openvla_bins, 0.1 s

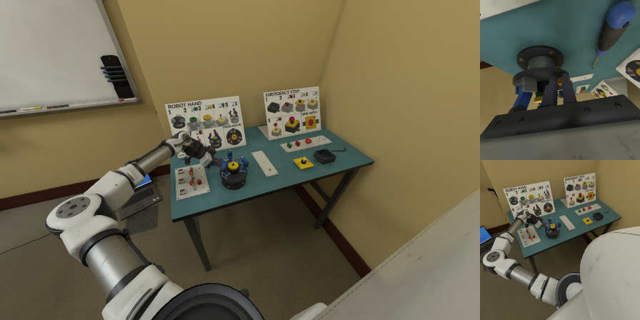R -89 22 770, 63 43 65, -32 -61 72, 11. Base. Head -26 41. Camera 1451, 0 -76 -65

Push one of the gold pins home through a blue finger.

130 128 129 128 128 128 0 128 128 128 128 128
